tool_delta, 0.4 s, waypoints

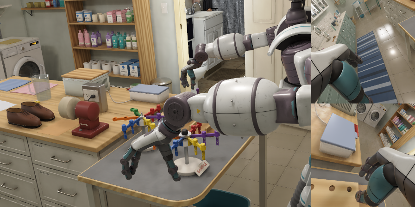R 134 803 2427, 0 100 0, -56 0 83, 40, tips 21 27 153, 34 88 154, 9 88 155. L -67 617 1065, 0 100 0, 94 0 -33, 119, tips 21 14 152, 30 -130 154, 6 -130 154. Base. Camera 952, -3 35 94, 100 9 0

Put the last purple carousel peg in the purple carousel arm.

R404553534500500510499t500499500i500500500m500499499 L500500500500500500500 B500500500
